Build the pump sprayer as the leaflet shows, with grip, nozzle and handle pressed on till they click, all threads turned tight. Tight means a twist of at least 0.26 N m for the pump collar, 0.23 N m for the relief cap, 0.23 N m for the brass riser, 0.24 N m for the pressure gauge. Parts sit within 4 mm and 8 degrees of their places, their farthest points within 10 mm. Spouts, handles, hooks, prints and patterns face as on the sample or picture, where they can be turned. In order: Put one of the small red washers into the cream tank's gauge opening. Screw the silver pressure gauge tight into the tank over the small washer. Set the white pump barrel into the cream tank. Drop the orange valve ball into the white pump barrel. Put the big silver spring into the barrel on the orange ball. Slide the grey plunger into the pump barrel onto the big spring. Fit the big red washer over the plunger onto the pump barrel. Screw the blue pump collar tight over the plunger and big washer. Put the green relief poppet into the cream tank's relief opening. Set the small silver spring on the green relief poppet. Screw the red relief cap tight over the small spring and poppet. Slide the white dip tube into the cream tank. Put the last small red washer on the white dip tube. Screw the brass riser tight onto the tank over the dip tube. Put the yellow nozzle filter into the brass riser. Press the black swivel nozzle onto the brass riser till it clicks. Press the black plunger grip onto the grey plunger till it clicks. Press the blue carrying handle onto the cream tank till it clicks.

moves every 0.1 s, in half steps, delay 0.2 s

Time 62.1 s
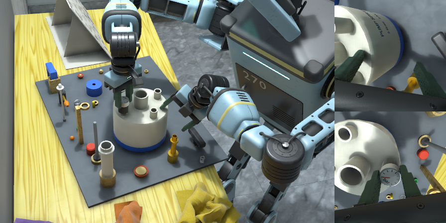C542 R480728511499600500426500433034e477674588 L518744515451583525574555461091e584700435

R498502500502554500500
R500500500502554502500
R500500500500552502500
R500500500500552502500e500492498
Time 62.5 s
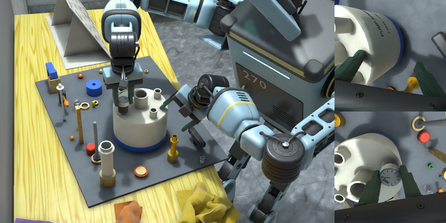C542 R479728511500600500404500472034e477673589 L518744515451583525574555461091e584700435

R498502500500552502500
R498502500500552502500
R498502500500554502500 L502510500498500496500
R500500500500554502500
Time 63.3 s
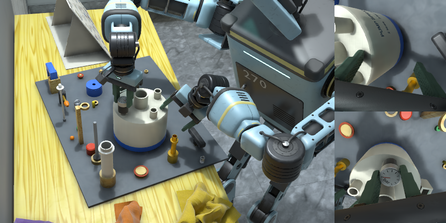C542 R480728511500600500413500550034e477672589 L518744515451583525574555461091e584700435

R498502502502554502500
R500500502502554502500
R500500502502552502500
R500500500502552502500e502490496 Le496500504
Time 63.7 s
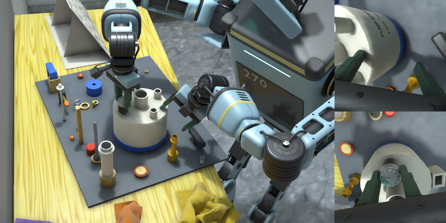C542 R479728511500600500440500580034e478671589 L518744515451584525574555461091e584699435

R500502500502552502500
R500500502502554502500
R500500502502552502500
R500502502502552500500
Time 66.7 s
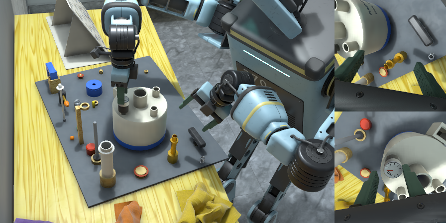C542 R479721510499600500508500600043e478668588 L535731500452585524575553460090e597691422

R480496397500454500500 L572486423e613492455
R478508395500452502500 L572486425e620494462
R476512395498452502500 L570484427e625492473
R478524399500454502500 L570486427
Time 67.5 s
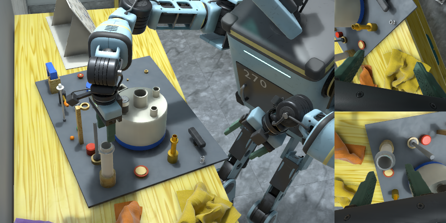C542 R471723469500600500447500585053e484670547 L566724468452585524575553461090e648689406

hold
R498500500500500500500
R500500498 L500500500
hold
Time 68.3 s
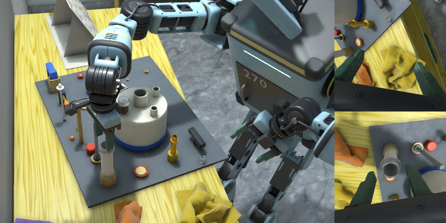C542 R471727467499600499444500583053e486673544 L568724465453585524575553460090e656689407

R502526502
R502514500
R500504500
hold
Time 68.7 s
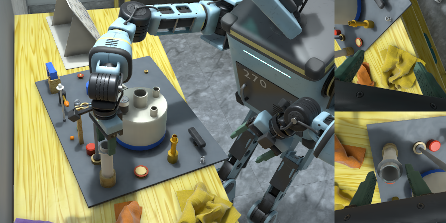C542 R472733468499600499444500583053e485675545 L568724465453585524575553460090e656689407

R500500500500500500460
R500500500500500500460
R500500500500500500460
R500500500500500500461
hold
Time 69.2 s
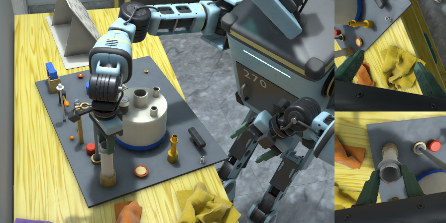C542 R472733468499600499444500583034e485676545 L568724465453585524575553460090e656689407

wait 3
R500488500
R500474500
R500464498
R500462500
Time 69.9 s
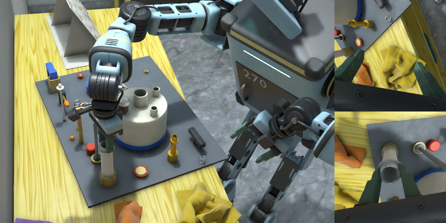C542 R472732468499600499444500583033e485675545 L568724465453585524575553460090e656689407

R500456500
R500444500
R503424506
R505408515
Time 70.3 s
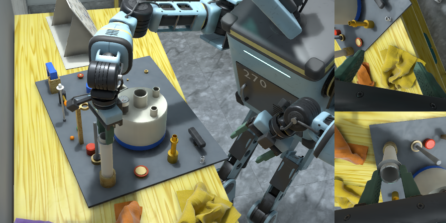C542 R472722468499600499444500583033e485671545 L568724465453585524575553460090e656689407

R509404529
R516410542500498498500
R520420556500496498500e495458552
R523430569e493458566
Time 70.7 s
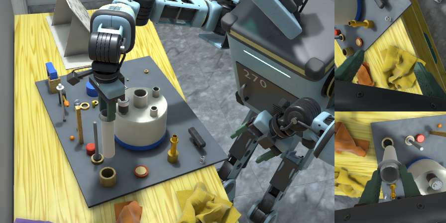C542 R473703472499600499444500583033e487663547 L568724465453585524575553460090e656689407

R528440577500496500500e491468573
R530450583
R531458588502496498500
R533462590500494498500
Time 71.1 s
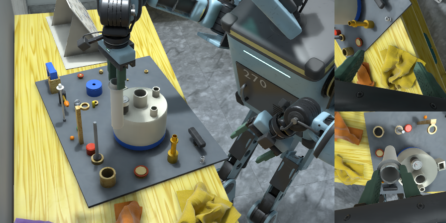C542 R479688488499600499441500581033e485654561 L568724465453585524575553460090e656689407

R533470592500494498500
R535474594502496498500
R535488592502496498500
R532504584500496500500
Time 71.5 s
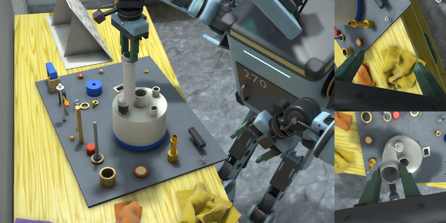C542 R486680508499600499438501579033e483653579 L568724465453585524575553460090e656689407

R520524556e500518556
R509532527e501512532
R503524508502498498500
hold
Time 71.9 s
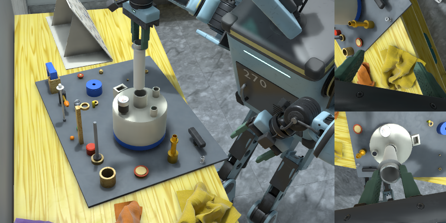C542 R491682523499600499437500577033e483656595 L568724466453585524575553460090e656689407

hold
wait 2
R502502498
R504506498500500502500
R504508500
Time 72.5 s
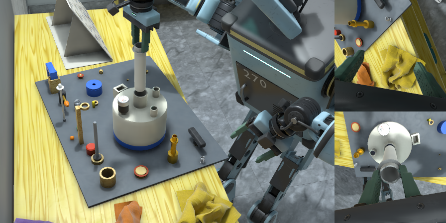C542 R491684524499600500436500577033e483657596 L568724465453585524575553460090e656689407

R502510502
R502510500
R500508500
R500508500
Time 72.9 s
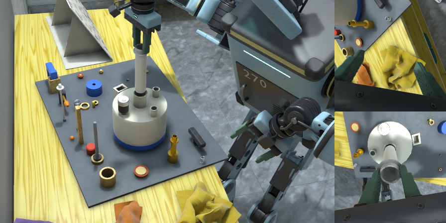C542 R492686524499600500436499577033e483657597 L568724465453585524575553460090e656689407

R500510500
R500510500
R500510500
R500508500
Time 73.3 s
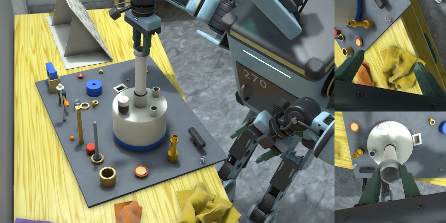C542 R492688524499600499436500577033e483658597 L568724465453585524575553460090e656689407

R500508500
hold
R500502500
hold
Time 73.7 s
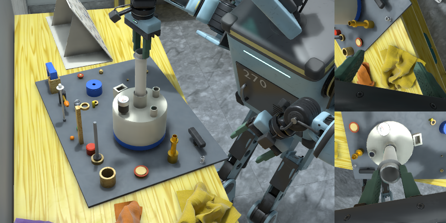C542 R492690524499600499436499577033e482659597 L568724465453585524575553460090e656689407

hold
R500516500
R500536500
R500554502
R500566502
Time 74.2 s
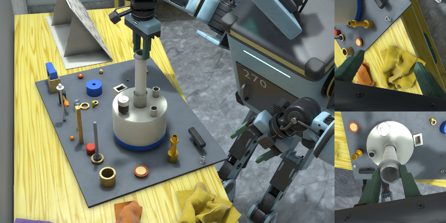C542 R492691524499600499436500577033e482660597 L568724465453585524575553460090e656689407

R500572500
R502572500e495524506
R502572500e497520510
R500568500
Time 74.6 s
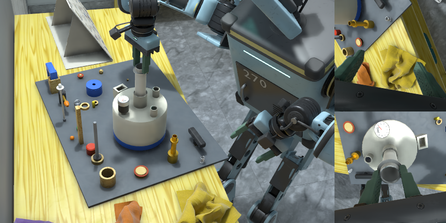C542 R492705524499600499436500577033e481666599 L568724465453585524575553460090e656689407

R500560500
R500546500
R500532500
R500518500
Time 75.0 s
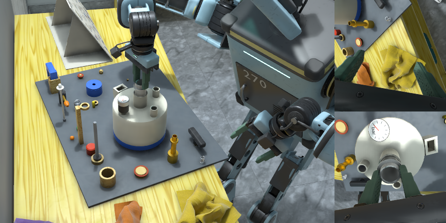C542 R492720524499600499436500577033e480671601 L568724465453585524575553460090e656689406

R500508500
R500502500
hold
hold
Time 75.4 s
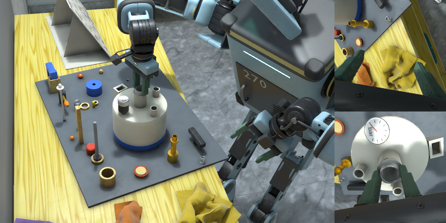C542 R492725524499600499436500577033e479673601 L568724465453585524575553460090e656689406

R500500500500500502510
R500500500500500502509
R500500500500500500500
hold
R500492500
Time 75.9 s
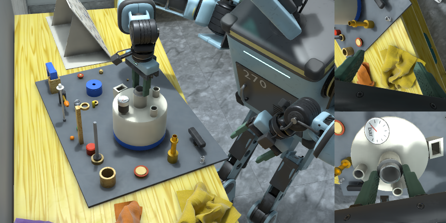C542 R492725524498600499436499577042e479673601 L568724465453585524575553460090e656689406

R500476500
R484466496500488500500
R455468491498468502500
R427480487496450504500
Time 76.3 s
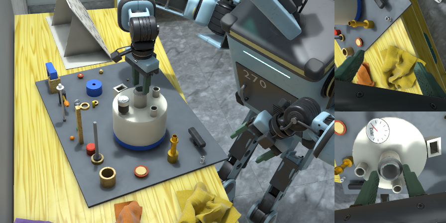C542 R492722524498600499435499576042e480672601 L568724465453585524575553460090e656689406

R411496485493438505500e500506504
R405508482493432505483e498506498
R404514480493430505500
R405520480494430503500
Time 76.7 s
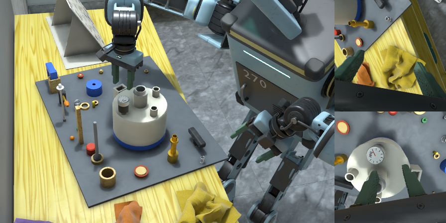C542 R475718521497600495411499545042e480673601 L568724465453585524575553460090e656689406

R405520480492430501500
R405524482492430501500
R409526483492432501500
R413534483492436499500
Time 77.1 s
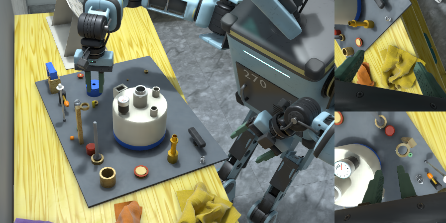C542 R455723516500599489400499494025e478676597 L568724465453585524575553460090e656689406

R421548484494440497500
R445564488496456500500
R475578493e496528478
R494586499e498528496
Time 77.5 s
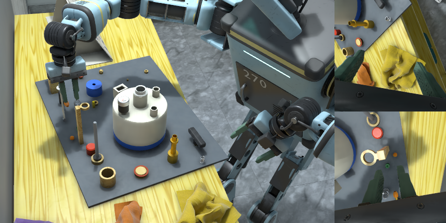C542 R437731513508599486413500450025e476680587 L568724465453585524575553460090e656689406

R502590502e500532502
R502588502
R500582500
R498570500
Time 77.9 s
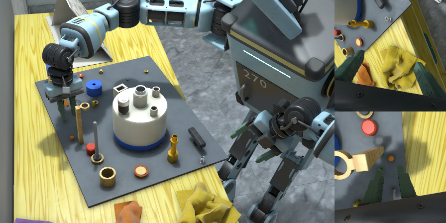C542 R435751513508599485415499447025e476687584 L568724465453585524575553460090e656689407

R500550500
R500528498
R500512500500498500500
R500502500
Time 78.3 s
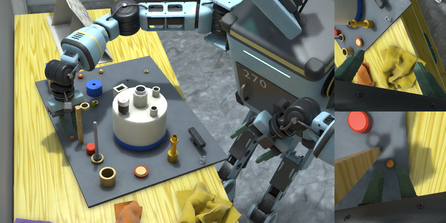C542 R435764513508599485415499447025e476694582 L568724465453585524575553460090e656689407

hold
hold
R503506494
R505514488498500500500
R505518490
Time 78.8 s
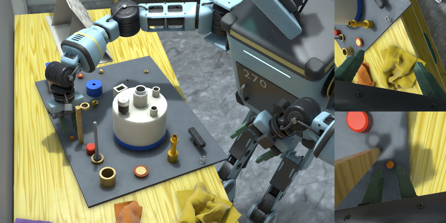C542 R435765513508599485416499446025e476694582 L568724465453585524575553460090e656689407

R503520494
R503520494
R502520496
R502512498
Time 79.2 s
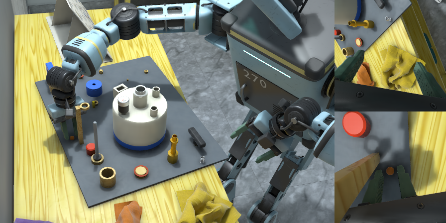C542 R436769511508598484416499446025e476696580 L568724465453585524575553460090e656689407

hold
hold
R500498500500500500485
hold
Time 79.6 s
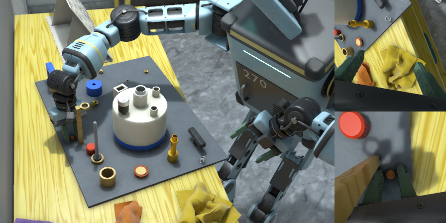C542 R436771510508598484416499446025e476697579 L568724465453585524575553460090e656689407

R500500500
hold
hold
R500500500500500500496
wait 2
R500494500
R500488500
R498478504
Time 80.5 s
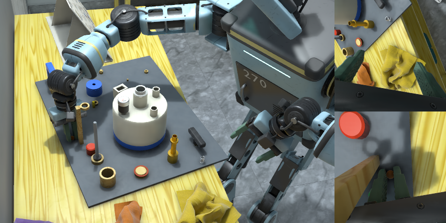C542 R436771510508598484416499446013e476697579 L568724465453585524575553460090e656689407

R495470508
R495470510500500498500
R495476510
R495478506
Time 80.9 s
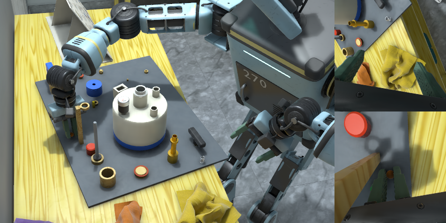C542 R436767511508598484416498446013e476695581 L568724465453585524575553460090e656689407

R498474502
R500462500
R500448498
R504426498e499462506
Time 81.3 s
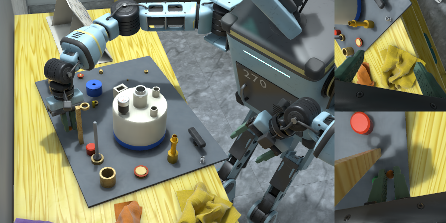C542 R435761512509598485416499446013e476693582 L568724465453585524575553460090e656689407

R506406501
R512396503
R522400504
R538406506500502498500
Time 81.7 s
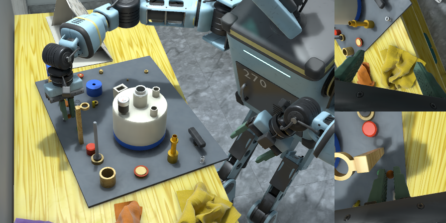C542 R436745512509598485416499446013e476686584 L568724465453585524575553460090e656688407

R555418510
R575440514500502500500
R591464515500502500500
R601478518500502498500e511488551
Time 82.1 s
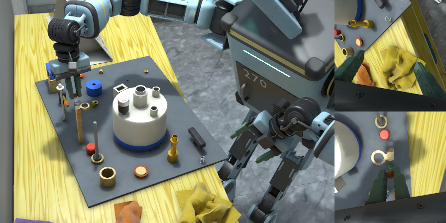C542 R444724514509598484415499447013e477678590 L568724465453585524575553460090e656689407

R603484518500502498500
R605486519500504498500
R603488518
R601494518500502498500
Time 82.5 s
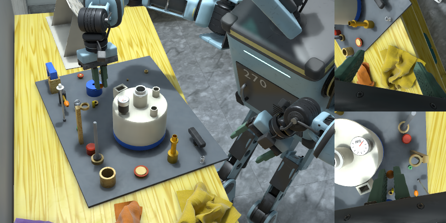C542 R465718518508598484414498448013e479676601 L568724465453585524575553460090e656689407

R595502516500502498500
R567514511
R540524506
R518518502
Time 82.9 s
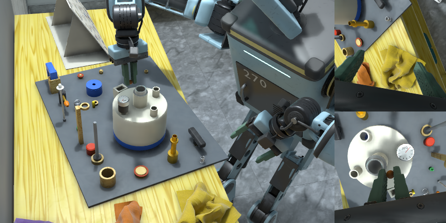C542 R487717522507598484413498450013e481676607 L568724465453585524575553460090e656689407

R504506500
hold
hold
R500502500
R502506500
